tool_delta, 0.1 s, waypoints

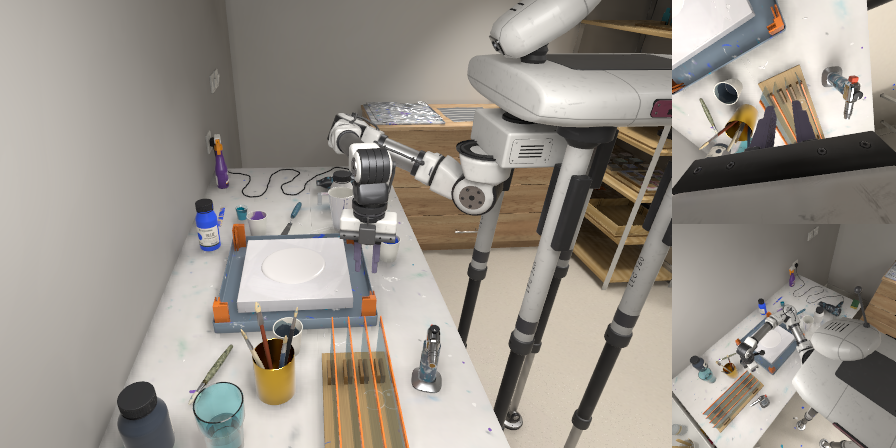R 70 536 763, 0 100 -2, 99 0 -13, 24. Base. Camera 797, 1 50 87, 100 -1 0

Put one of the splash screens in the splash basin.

R483513516500500490500 B500500500
